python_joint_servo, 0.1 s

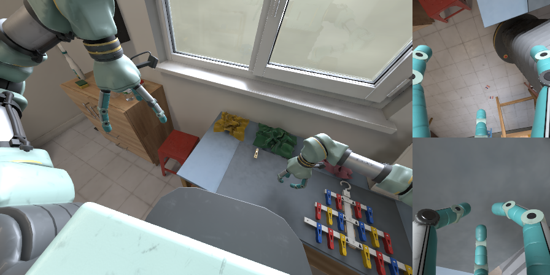R joints 68 48 -90 101 -132 95 35, 453 -265 63, -7 1 -100, -98 16 7, 36, tips 0 -26 146, 22 13 146, -22 13 146. L joints 109 62 -72 125 -120 146 -79, 340 299 419, 0 0 -100, 0 -100 0, 142, tips 0 82 147, 71 -41 147, -71 -41 147. Torso joints 384. Base. Camera 99 22 675, 62 18 -76, 28 -96 0
right.servo_j([1.195, 0.843, -1.570, 1.761, -2.307, 1.651, 0.607])
right.gripper.move(0.036)
right.move_thumb(0.000, -0.026, 0.146)
right.move_index(0.022, 0.013, 0.146)
right.move_middle(-0.022, 0.013, 0.146)
left.servo_j([1.896, 1.087, -1.259, 2.179, -2.101, 2.551, -1.381])
left.gripper.move(0.142)
left.move_thumb(0.000, 0.082, 0.147)
left.move_index(0.071, -0.041, 0.147)
left.move_middle(-0.071, -0.041, 0.147)
torso.move(0.384)
base.move(0.000, 0.000, 0.000)

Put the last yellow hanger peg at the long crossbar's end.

right.servo_j([1.163, 0.692, -1.474, 1.615, -2.382, 1.704, 1.045])
right.move_index(0.023, 0.013, 0.146)
